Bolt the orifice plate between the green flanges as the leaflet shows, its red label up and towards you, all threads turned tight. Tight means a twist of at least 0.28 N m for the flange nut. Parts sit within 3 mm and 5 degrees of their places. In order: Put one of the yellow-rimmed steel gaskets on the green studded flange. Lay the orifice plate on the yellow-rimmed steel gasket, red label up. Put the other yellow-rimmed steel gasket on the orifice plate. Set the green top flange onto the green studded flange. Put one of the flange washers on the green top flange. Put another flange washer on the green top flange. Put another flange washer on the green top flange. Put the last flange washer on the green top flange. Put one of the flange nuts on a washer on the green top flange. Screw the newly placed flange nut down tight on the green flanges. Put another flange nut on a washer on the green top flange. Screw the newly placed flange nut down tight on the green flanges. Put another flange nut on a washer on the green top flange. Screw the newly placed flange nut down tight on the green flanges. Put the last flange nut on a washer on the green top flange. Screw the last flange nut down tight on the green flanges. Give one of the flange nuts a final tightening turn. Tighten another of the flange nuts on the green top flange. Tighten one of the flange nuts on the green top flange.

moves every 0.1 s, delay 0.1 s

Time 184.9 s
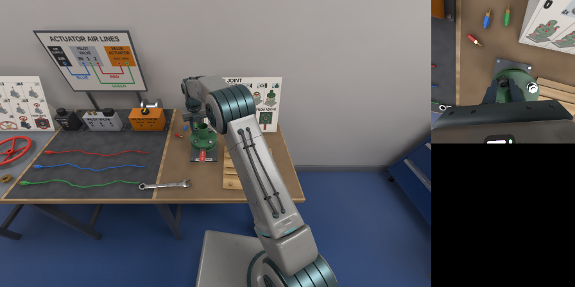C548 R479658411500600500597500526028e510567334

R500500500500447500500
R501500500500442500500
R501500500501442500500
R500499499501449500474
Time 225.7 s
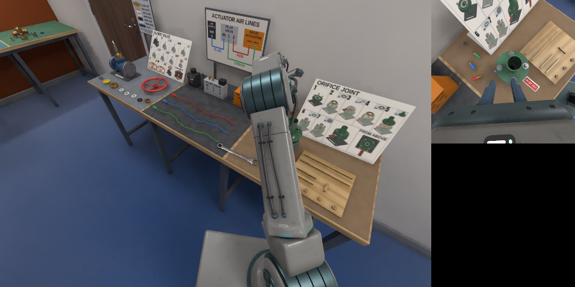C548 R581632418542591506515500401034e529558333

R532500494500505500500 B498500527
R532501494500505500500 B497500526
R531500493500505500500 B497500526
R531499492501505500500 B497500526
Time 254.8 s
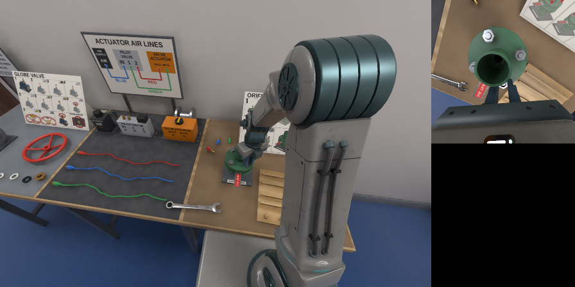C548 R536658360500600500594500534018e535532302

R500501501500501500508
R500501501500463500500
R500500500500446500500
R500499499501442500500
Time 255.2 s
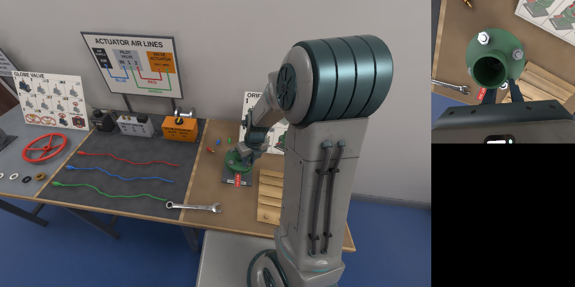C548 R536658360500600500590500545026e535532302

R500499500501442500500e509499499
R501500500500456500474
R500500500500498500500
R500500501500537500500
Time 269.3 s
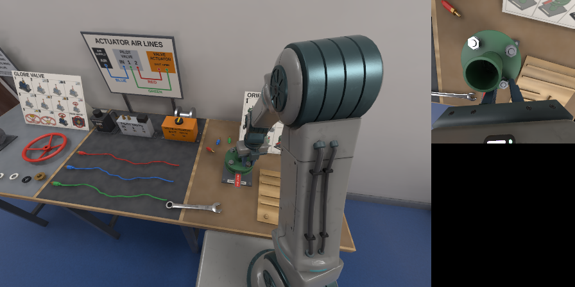C548 R536659360500600500598500522026e533533302

R501499500500442500500
R500499500500442500500
R500500500500446500500
R500500500500465500500
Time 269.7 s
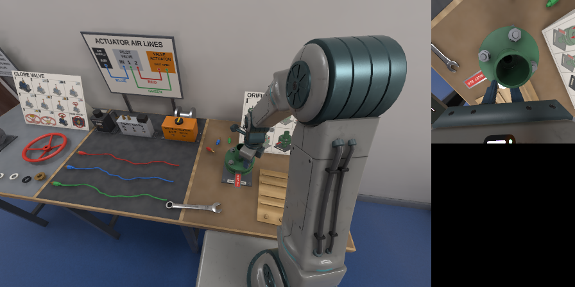C548 R536659360500600500551500586026e538532302

hold
R500500500
hold
R500500500500504500474
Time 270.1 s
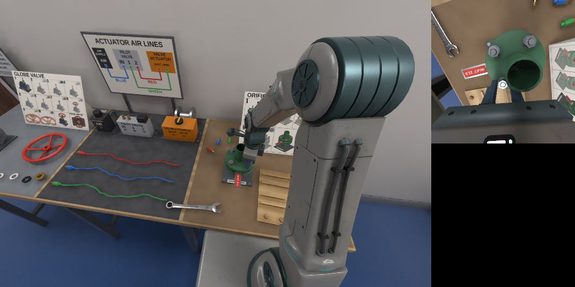C548 R536659360500600500532500595026e540532303

R500500500500523500500
R500500500500544500500
R500500500500556500500
R500500500500558500500e484500499
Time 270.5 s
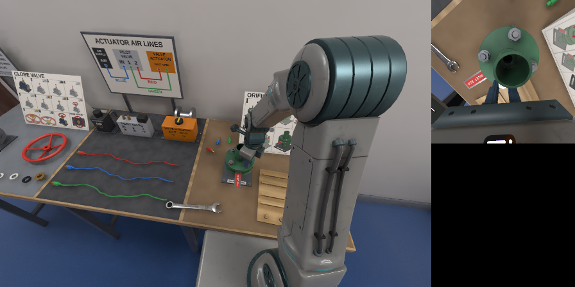C548 R536659360500600500568500574018e538532302

R500500500500558500500
R500500500500550500510
R500500500500511500508
R500500500500469500500
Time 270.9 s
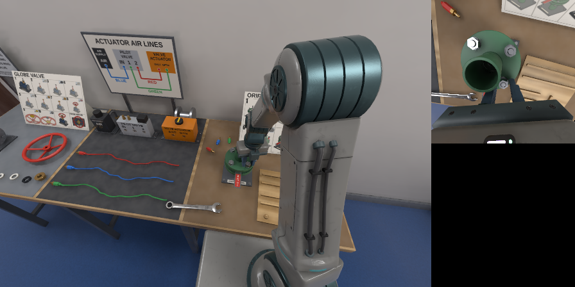C548 R536659360500600500600500510028e533533302

R500500500501447500500
R501500500501442500500
R500500500500442500500
R500500500500450500474
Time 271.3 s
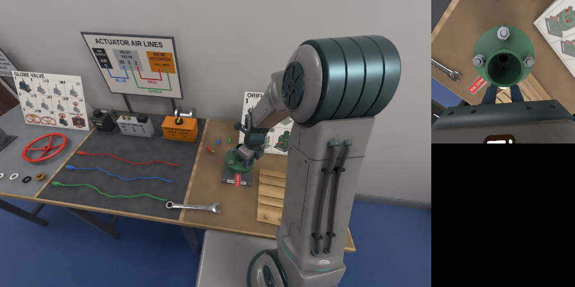C548 R536659360500600500567500574026e537532302

R500500500500488500500
R501500500500530500500
R501500500500553500500
R500500500500559500500e484501499
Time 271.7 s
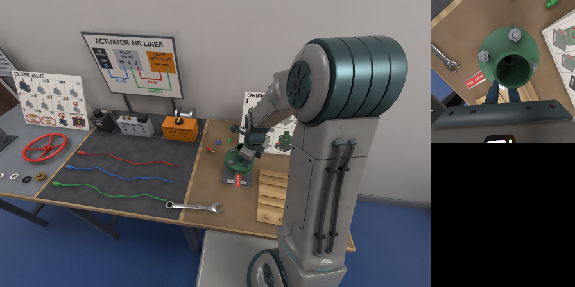C548 R536659360500600500567500574018e539532302

R500500500499559500500
R500500500499550500510
R500500499500511500508
R500500499500469500500
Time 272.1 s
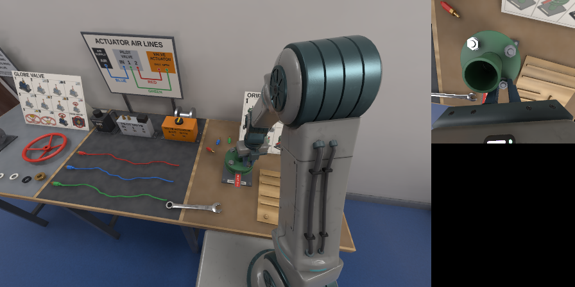C548 R536659360500600500600500510027e533533302

R500499500500447500500
R500500501500442500500
R500500500500442500500
R501500500500450500474
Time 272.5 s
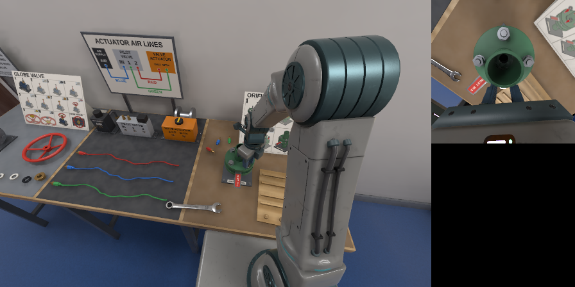C548 R536659360500600500567500574026e537532302

R501500500500488500500
R500500500500530500500
R500500500500554500500e485500499
R500500500500559500500
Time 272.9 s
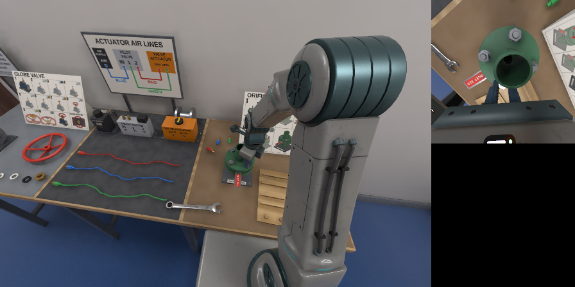C548 R536659360500600500567500574018e539532303

R500500500500558500500
R500500500500550500510
R500500500500511500508
R500500500500469500500
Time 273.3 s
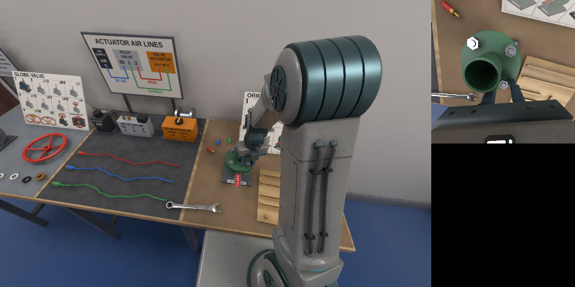C548 R536659360500600500600500510028e533533302

R501499500500447500500
R501499500500442500500
R500500500500442500500
R500500500500450500474
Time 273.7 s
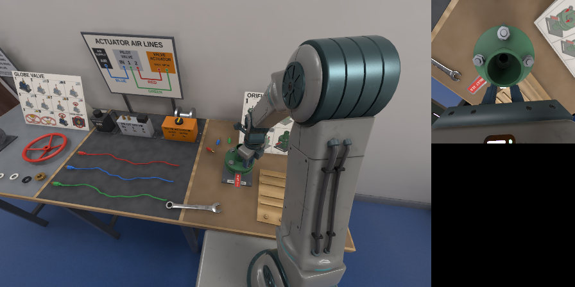C548 R536659360500600500567500574026e537533303

R500500500500489500500
R500500500500531501500
R500500500500554501500e485501499
R500500500500558500500
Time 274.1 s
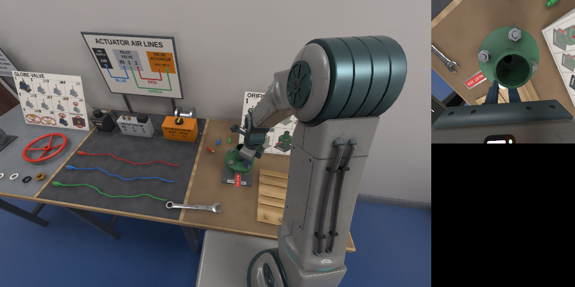C548 R536659360500600500567500574018e539532303

R500500500500558500500
R500500500500552500510
R500500500500527500508
R500500500500499500500
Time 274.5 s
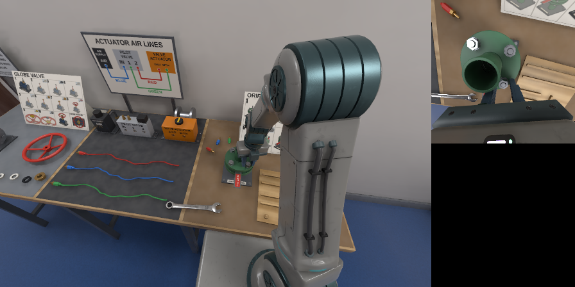C548 R536659360500600500600500507028e532533302

R500500500500484500500
R500500500500480500500
R500500500500480500500
R500500500500478500500
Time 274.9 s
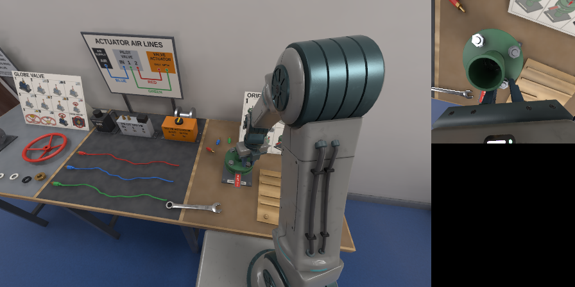C548 R536659360500600500596500527026e533533302

R501500500500465500500
R500500500500451500500
R501500500500444500500
R500500500500450500474
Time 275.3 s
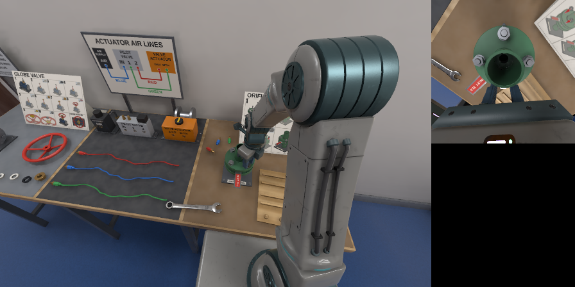C548 R536659360500600500567500574026e537533303

R500500500500489500500
R500500500500531500500
R500500500500553500500
R500500500500558500500
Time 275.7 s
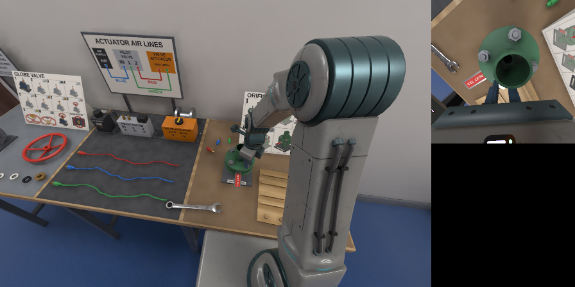C548 R536659360500600500567500574018e539533303

R500500500500559500500e483501499
R500500500500551500510
R500500500500511500508
R500500500500469500500
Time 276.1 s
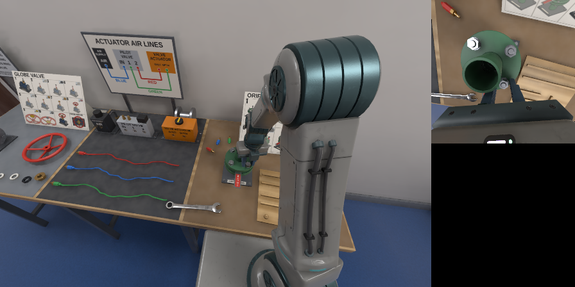C548 R536659360500600500600500509028e533533302

R501500500500447500500
R500499500500442500500
R500499500500442500500
R500500500500446500500
